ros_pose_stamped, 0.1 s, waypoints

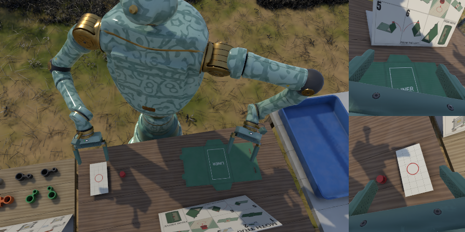R 392 -187 935, 58 29 -76, 37 -93 -8, 110. L 215 445 956, 88 -12 -46, -1 -97 23, 110. Base. Camera 648 188 1972, -48 -7 -88, -23 97 5
right_pose: {position: {x: 0.3920, y: -0.1866, z: 0.9346}, orientation: {x: -0.924, y: -0.161, z: -0.332, w: 0.101}}
right_gripper: {position: 0.1100}
left_pose: {position: {x: 0.2146, y: 0.4448, z: 0.9557}, orientation: {x: 0.851, y: 0.056, z: 0.511, w: 0.103}}
left_gripper: {position: 0.1100}
base: {forward: 0.0000, left: 0.0000, turn_left: 0.000}

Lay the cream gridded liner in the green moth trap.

right_pose: {position: {x: 0.3971, y: -0.1910, z: 0.9363}, orientation: {x: -0.917, y: -0.194, z: -0.340, w: 0.075}}
left_pose: {position: {x: 0.2146, y: 0.4446, z: 0.9558}, orientation: {x: 0.851, y: 0.056, z: 0.512, w: 0.103}}
base: {forward: 0.0001, left: 0.0004, turn_left: 0.000}
